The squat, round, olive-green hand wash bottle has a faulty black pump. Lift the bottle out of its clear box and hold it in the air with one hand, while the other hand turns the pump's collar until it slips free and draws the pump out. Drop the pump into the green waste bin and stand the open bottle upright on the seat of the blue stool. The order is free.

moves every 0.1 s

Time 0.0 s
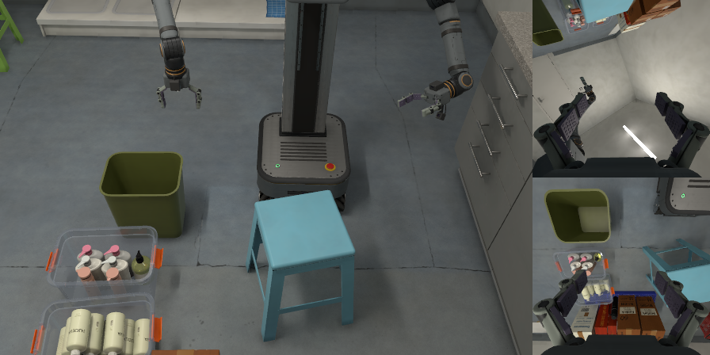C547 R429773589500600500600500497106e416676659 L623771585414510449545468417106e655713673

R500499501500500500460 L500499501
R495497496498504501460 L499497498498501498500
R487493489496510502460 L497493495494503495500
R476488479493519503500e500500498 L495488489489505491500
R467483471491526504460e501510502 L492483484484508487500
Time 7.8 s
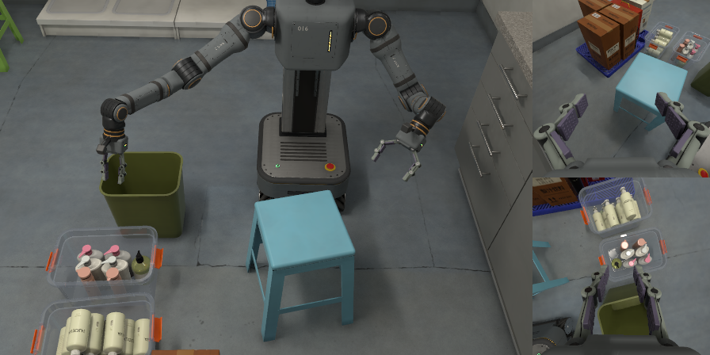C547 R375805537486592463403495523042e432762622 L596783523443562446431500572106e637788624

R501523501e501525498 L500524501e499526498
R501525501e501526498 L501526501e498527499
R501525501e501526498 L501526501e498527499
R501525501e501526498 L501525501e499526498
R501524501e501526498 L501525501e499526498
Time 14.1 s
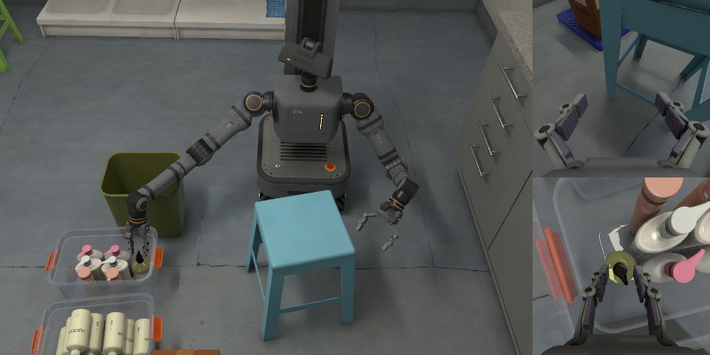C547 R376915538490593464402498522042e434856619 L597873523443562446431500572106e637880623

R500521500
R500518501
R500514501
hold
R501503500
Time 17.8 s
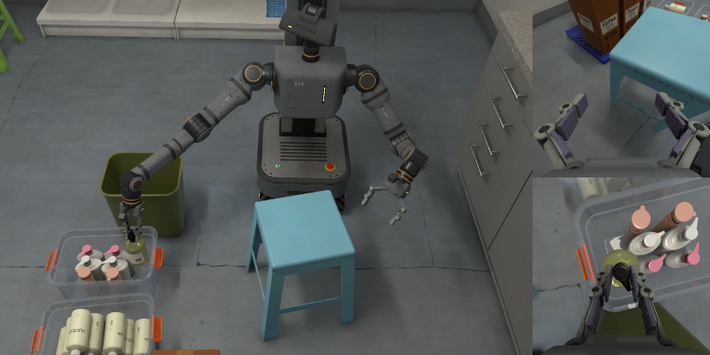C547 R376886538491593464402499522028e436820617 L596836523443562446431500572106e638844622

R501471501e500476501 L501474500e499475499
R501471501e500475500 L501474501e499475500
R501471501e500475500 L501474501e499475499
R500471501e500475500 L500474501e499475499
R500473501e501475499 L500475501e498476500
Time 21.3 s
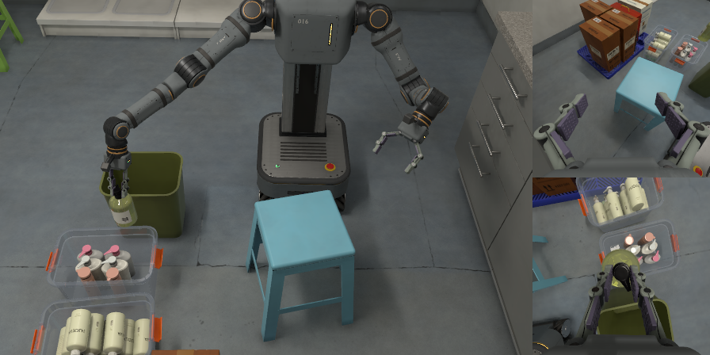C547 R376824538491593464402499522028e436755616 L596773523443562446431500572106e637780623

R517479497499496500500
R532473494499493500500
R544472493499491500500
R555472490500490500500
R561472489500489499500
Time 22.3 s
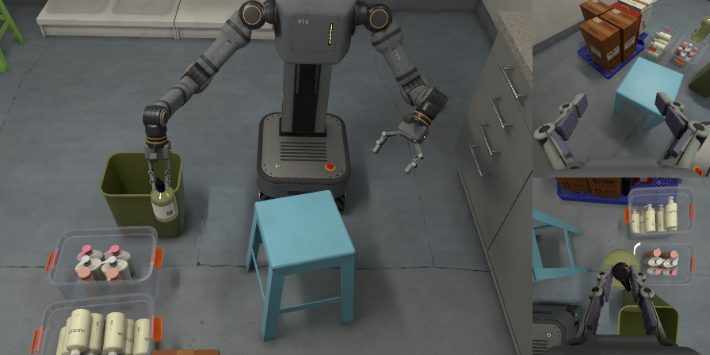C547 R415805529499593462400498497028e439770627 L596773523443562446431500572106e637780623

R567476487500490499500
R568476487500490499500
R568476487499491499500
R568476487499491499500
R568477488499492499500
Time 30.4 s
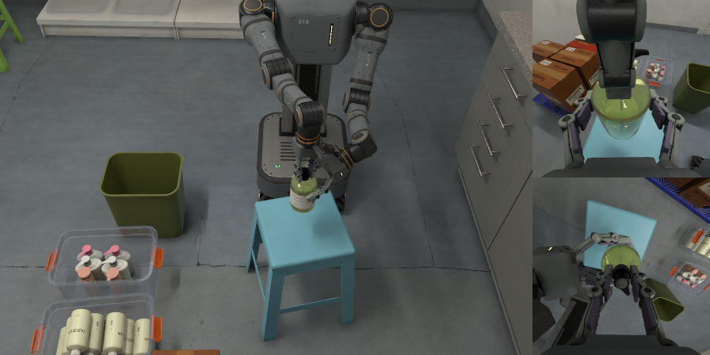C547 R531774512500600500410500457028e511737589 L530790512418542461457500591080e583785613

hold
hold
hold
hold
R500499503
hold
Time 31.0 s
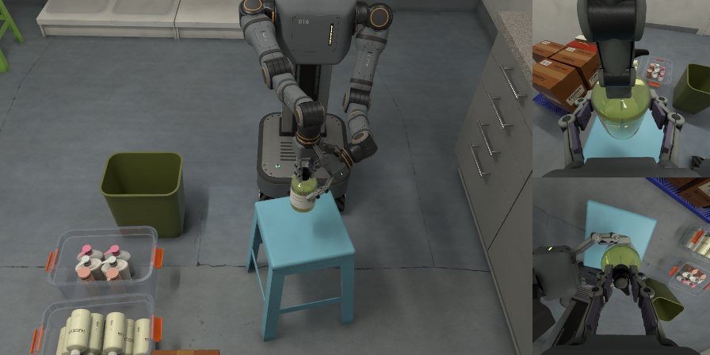C547 R531774512500600500410500457027e511737589 L530790512418542461457500590080e583785613

hold
hold
R500499503500487500500
R500498503500473500500 L499498501500502500500
R500498503500453500500 L499497501500504500500
R501498503500440500500 L499497501500507500500
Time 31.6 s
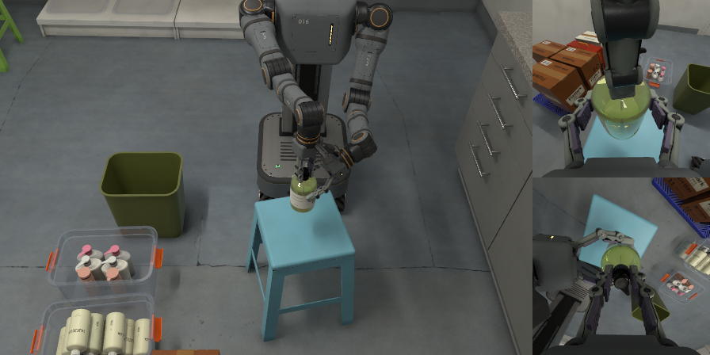C547 R531774512500600500422500437027e511738589 L530790512418542462458500591080e583785613

R501498503500432500500 L500498501500507499500
R501498503500430500500 L500497501500507499500
R500498503500430500500 L500498502500506499500
R500498502500429500500 L500497502499506499500
R500498502500430501500 L499498502499506499500
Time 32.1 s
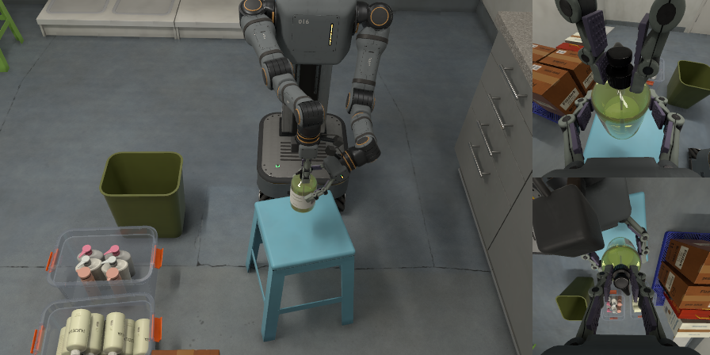C547 R531774512501600500512500401027e511738589 L530790512414542470467499594080e586783609

R500498502499430501500 L500497501499507499500
R500498502499430501500 L500497502499507499500
R500498502499430500500 L500498502499507499500
R499497502500430500500 L500498502499506499500
R499497501499430500500 L499498502499506499500
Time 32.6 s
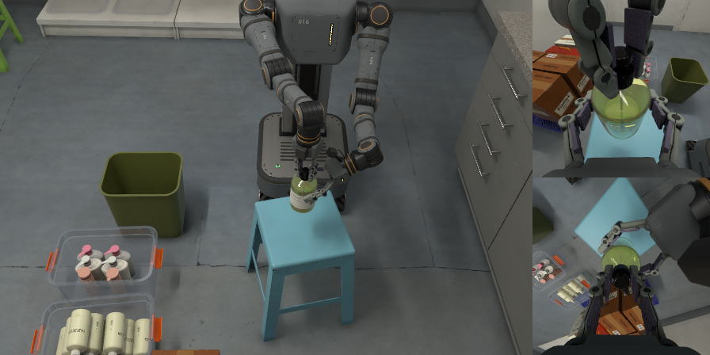C547 R531774512501600500591499459027e511737589 L530790512412542478476500597080e587779604

R500497501499430500500 L499498502499506499500
R500498502499430501500 L499498503500506499500
R500497502499430501500 L500498503500506499500
R500497502499429500500 L500498503500506499500
R500497501499429500500 L499498502500506500500
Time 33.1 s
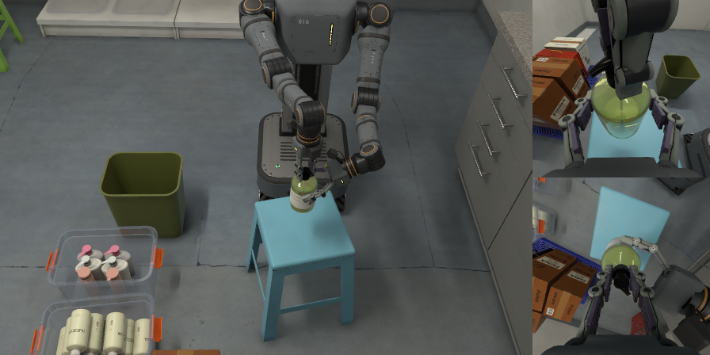C547 R531774512500600501583499556027e511737589 L530790512410542486485500599080e589775601

R500497501499430500500 L499498502500506500500
R501497501499430500500 L499498502500507500500
R501497501499430499500 L500498502500507499500
R501496501499430499500 L499498502500506499500
R501496502499430499500 L499499502501506499500
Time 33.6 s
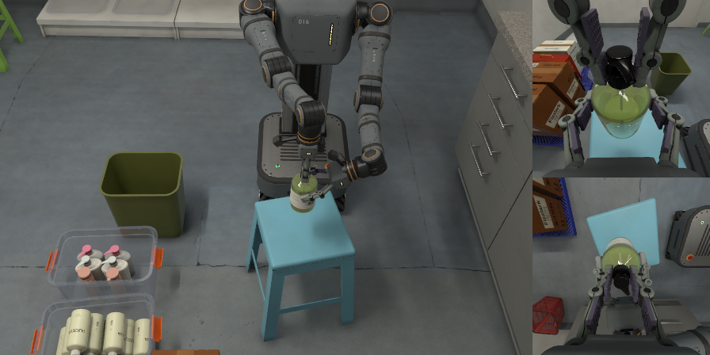C547 R531774512499600501494499600027e511736589 L530790512409542494494501600080e589770597

R501496502499430499500 L499499502501506500500
R501496502500429499500 L499499502501506500500
R501496502500429499500 L499499501501506500500
R501495503500430498500 L499499501501506500500
R501495503500433498500 L500499502501505500500
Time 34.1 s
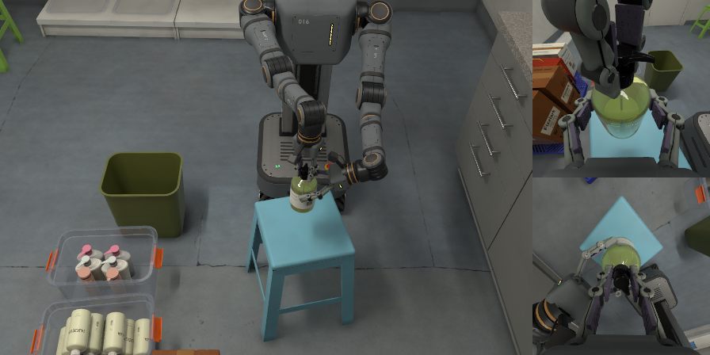C547 R531773512498600500412499547027e511736589 L530790512409542503504501600080e590763592

R501495504500440498500 L500499502501504500500
R501495504501458499500 L500499502501503500500
hold
L500498502
hold
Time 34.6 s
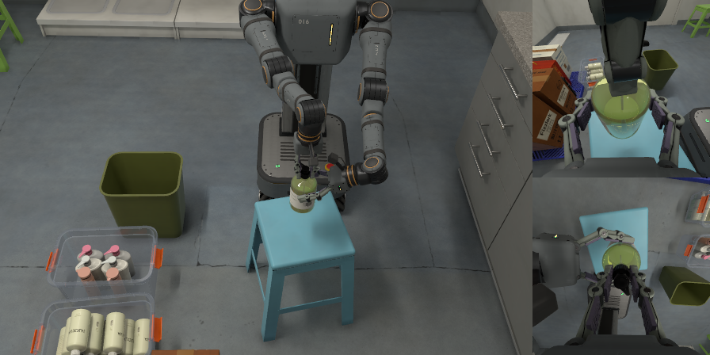C547 R531772512499600500400499492027e511736589 L530790512409542507508501600080e590757589

hold
R500495503 L500505502501495500500
R500492503 L500512502501491500500
R500488504 L500522502501485500500
R500486504 L500526502500483500500
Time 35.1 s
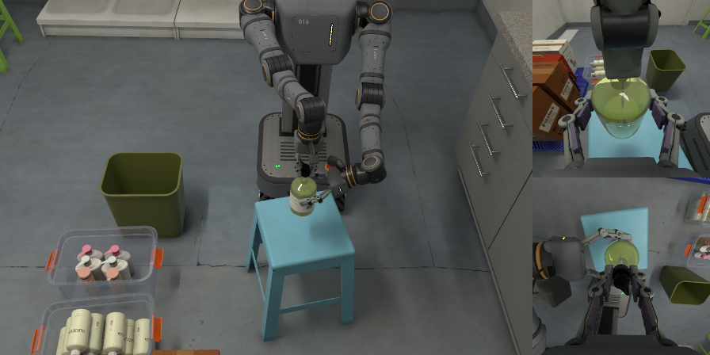C547 R531770512500600500400500492027e511734588 L530795512409542498497500600080e590765593

R499485503 L500528502500481500500
R499484502 L500528502500481501500
R499485502 L500528502500481501500
R499485503 L501529502500483500500
R499486503 L500528502500489500500
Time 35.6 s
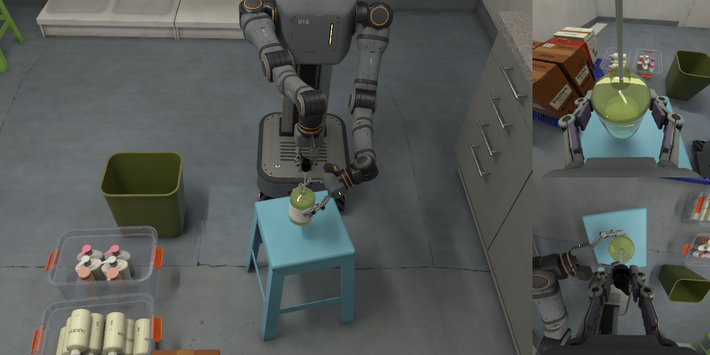C547 R531765512500600500400500492027e511729588 L530807512413542475473500596080e588782607

R498487502 L500525503
R489493501500504499500 L503521511500502500500
R478501500500508499500 L506518519500505500500
R464511499500513498500 L507519522500507500500
R455521498500515499500 L504521519500506500500
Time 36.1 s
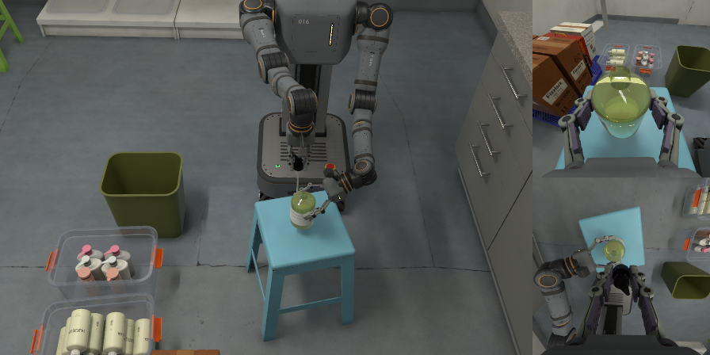C547 R523764511501600500400501502027e508731587 L531818517413542476473500596080e588786612

R448529499501517500500 L502521512
R445536501501517500500 L501518507
R444539504501517501500 L501510503
R444541506501517502500
R445541509501516503500
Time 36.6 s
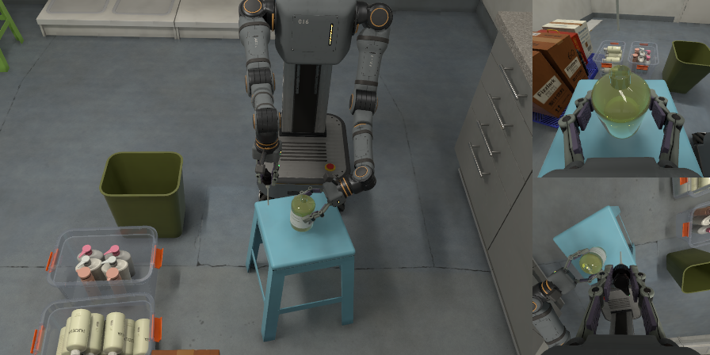C547 R500780511501600501404501527027e497746588 L532825519412542478476500597080e589786612

R445541511501515504500
R446541514501514504500
R446541516501514505500
R447540519501514505500
R447539521501514506500
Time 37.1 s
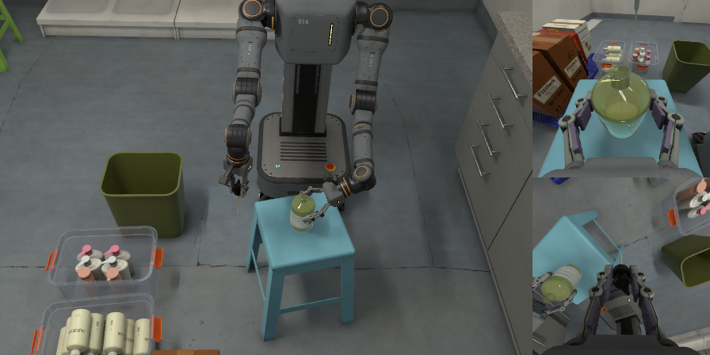C547 R477798517495600503412495546027e486760593 L532825519412543478476500597080e589786612

R447538523501513506500
R447537525501512507500
R447536528501511508500
R447534530501511509500
R447532533501511509500
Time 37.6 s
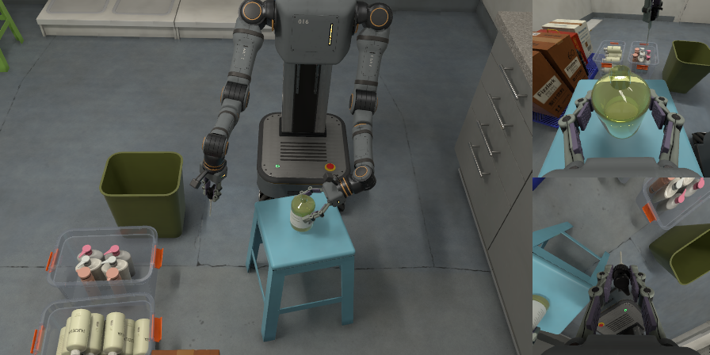C547 R457813526487599506421486560027e475772602 L532825519412543478476500597080e589786612

R447530534501510509500
R447529536501510510500
R448527538501509511500
R448524540501508512500
R448521541501507512500
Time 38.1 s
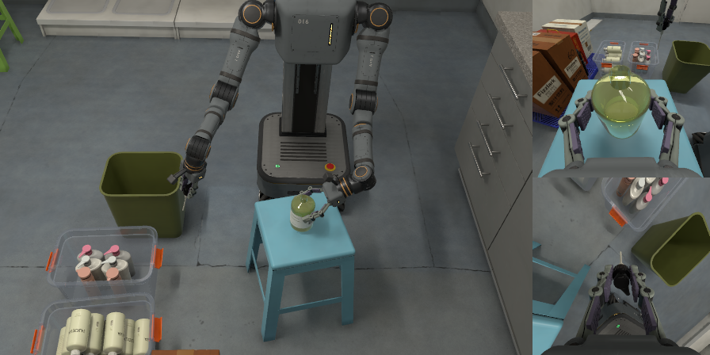C547 R432826542472596510434474571027e464781615 L531825519412543478476500597080e589786612

R447518543501507512500
R447516544502506513500
R447513545502505514500
R448510546502504515500
R448506547501503515500
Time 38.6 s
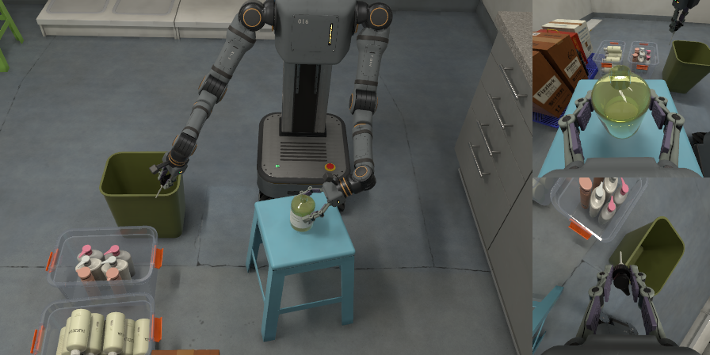C547 R409833561456588515446461575027e452784630 L531825519412543478476500597080e589786612

R449502548501502516500
R448498549501500517500
R449495549502498518500
R449490549503496519500
R451486548503493519500
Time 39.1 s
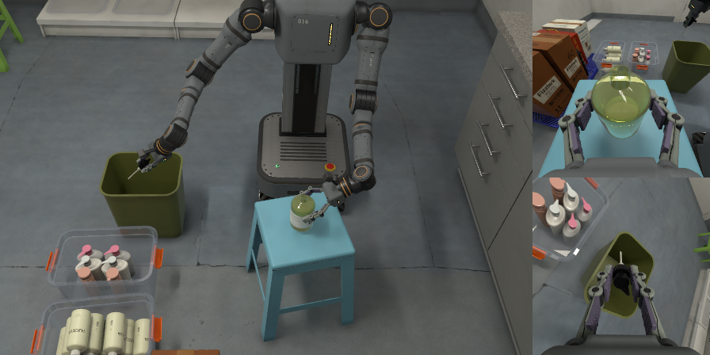C547 R389833579437576515456449574027e439781650 L531824519412543478476500597080e589786612

R456483543503490519500
R464483538503486518500
R474485530503484516500
R483489524503481514500 L501498501
R494497518503479510500
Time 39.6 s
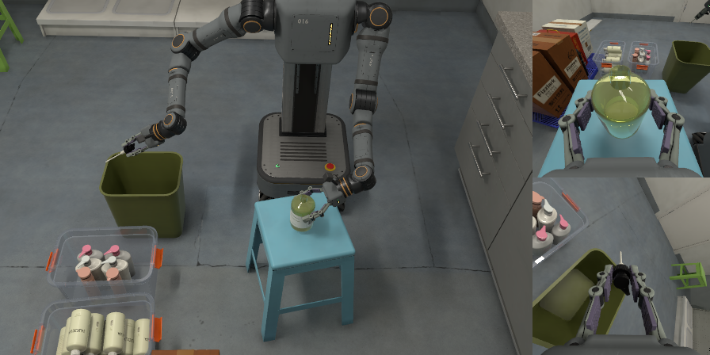C547 R373827594416555500456434561027e426765668 L531824519412542478476500597080e589786612

R504507516503478505500
R514521517501478499500
R521533521499480494500
R521544528494485489500
R517550533491492486500
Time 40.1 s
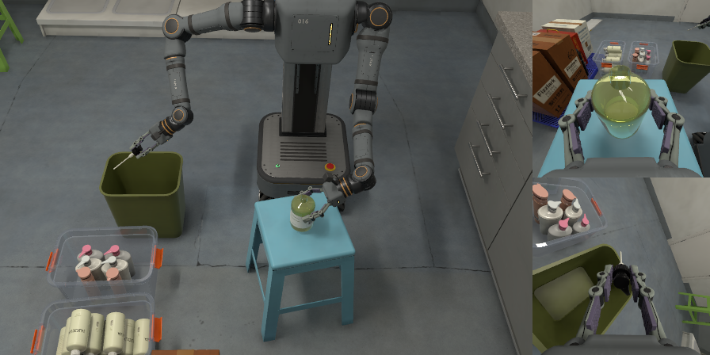C547 R379839603422557475439437547027e419748673 L532825520412543478476500597080e589786612

R509549535488500486500
R503543532488505488500
R500533526489507491500
R500525519491507493500
R500514512494505496500
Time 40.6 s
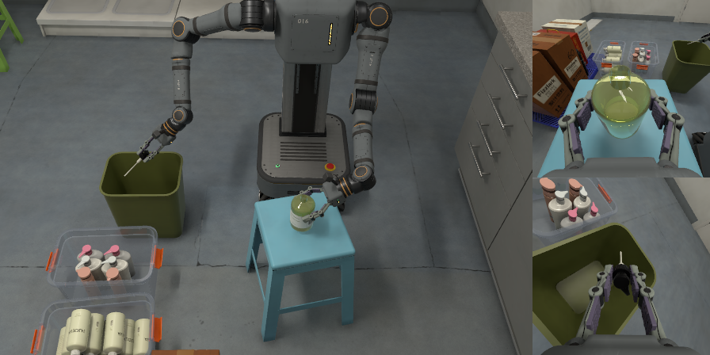C547 R380856614429564471434455560027e425756683 L531825520412543478476500597080e589786612

R500506506497503498500
R500500502
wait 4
R501498500
R501497499 L501498500
hold
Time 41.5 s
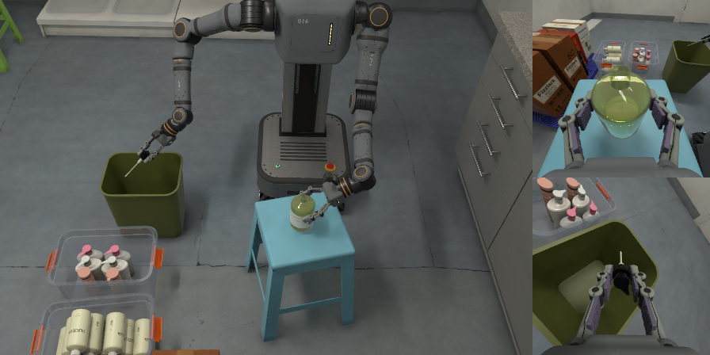C547 R380857615430565471434457562027e427758684 L531825520412543478476500597080e589786612

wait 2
L501498501
hold
R500498501499500500540 L501499501
R500498501499500500540 L501501501
R500498501500500500540 L501503501
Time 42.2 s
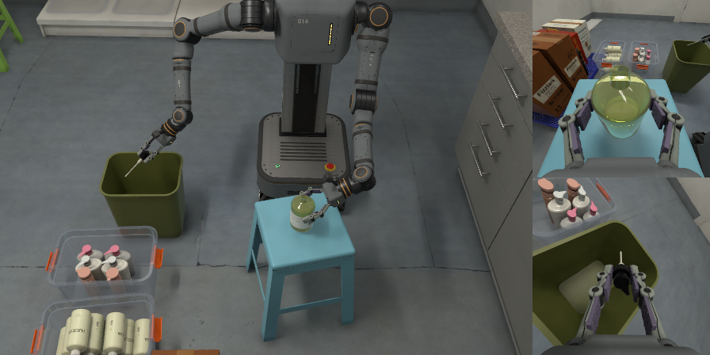C547 R380856615430565470434457562027e426758684 L532825519412543478476500597080e589786611

R501499500500500500540 L501505501
R501499500500500500540 L501505501
R501499500500500500536 L501505501
R500498501 L501505501
L501497501
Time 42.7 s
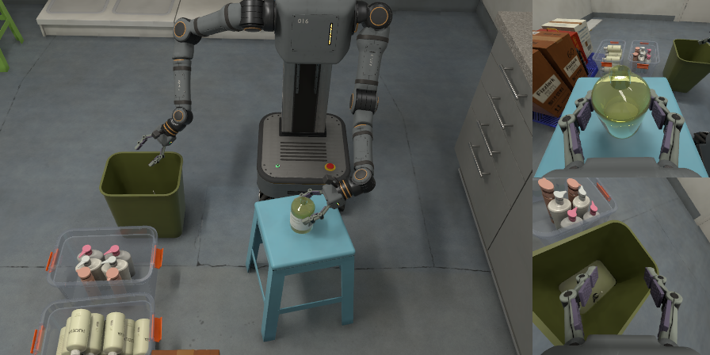C547 R380856615430565470434457562080e426758684 L532827519412542478476500597080e590785611

hold
R501499500
hold
hold
hold
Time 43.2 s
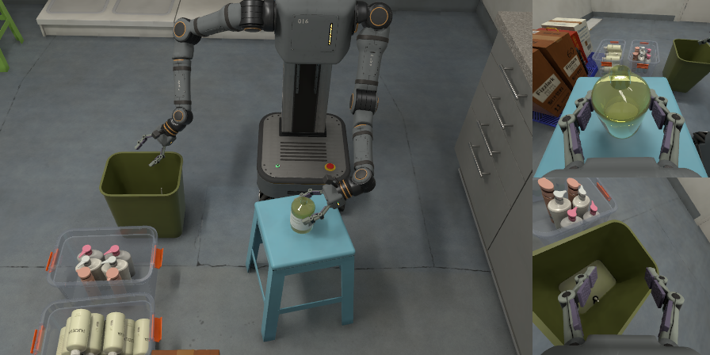C547 R380857615430565471434457562080e426758684 L532827519412543478476500597080e590785611

R500495497 L500498501500501500526
R500491493
R500486488
R500483485
R500481483
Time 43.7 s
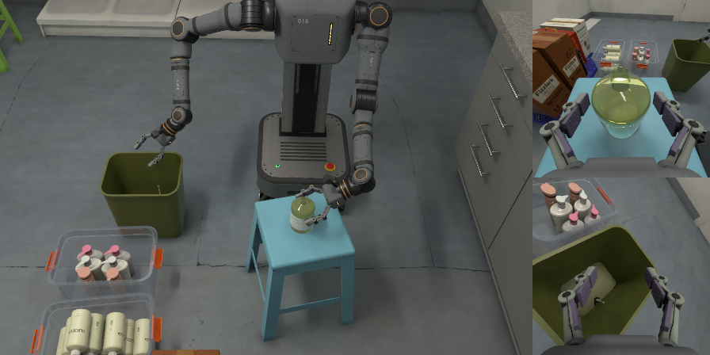C547 R380853611430565470434457562080e424755682 L531827519412543479477500597106e590785610

R500480482 L502499501
R500480482 L511494503
R500482484 L521488506
R500484486 L534478508500500498500
R500487489 L541471510500500497500
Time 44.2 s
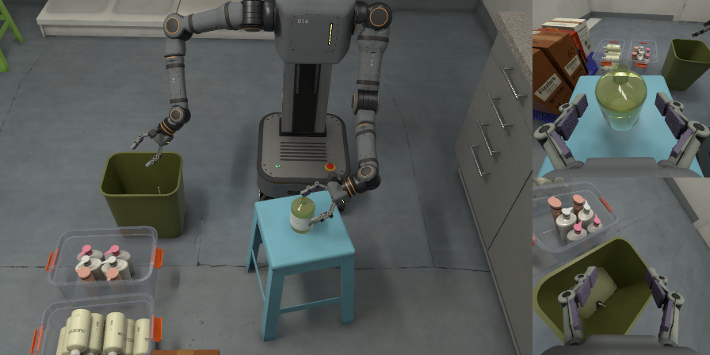C547 R380846604430565471434457562080e420748675 L537824521412543479476500597106e592787613

R500491493 L543464511501500495500
R500494497 L541463511502500494500
L534464509502501493500
L526470507502501494500
L516480504501501496500
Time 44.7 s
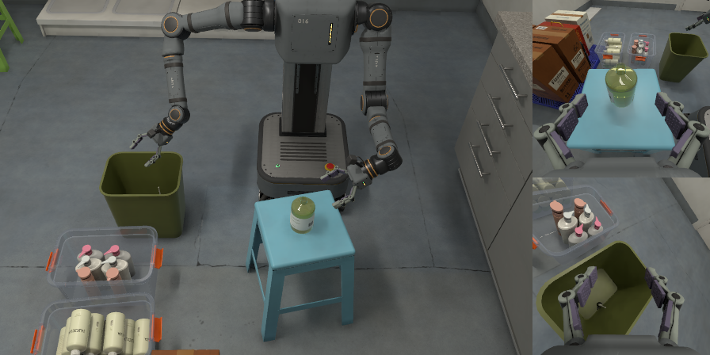C547 R380844602430565471434457562080e419746673 L553810525417551479476500597106e601790617

hold
hold
hold
hold
hold
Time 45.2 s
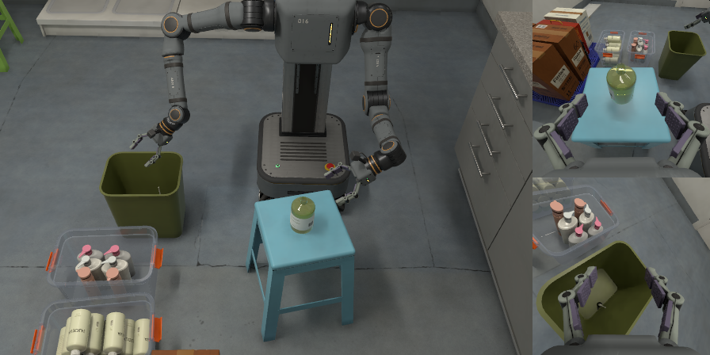C547 R380844602430565471434457562080e419746673 L555807525418553480476500597106e602790617

hold
hold
hold
hold
hold
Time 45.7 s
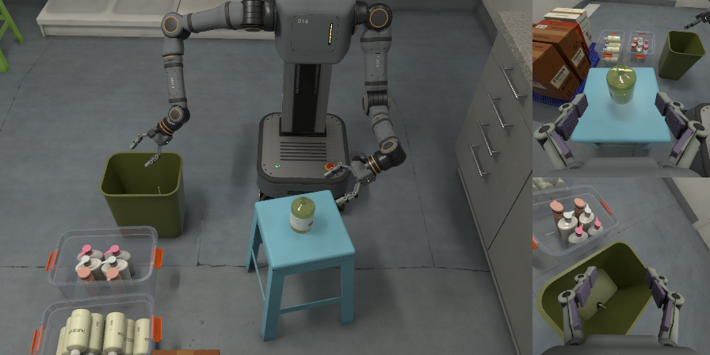C547 R380844602430565471434457562080e419746673 L555807525418553480476500597106e602790617

done
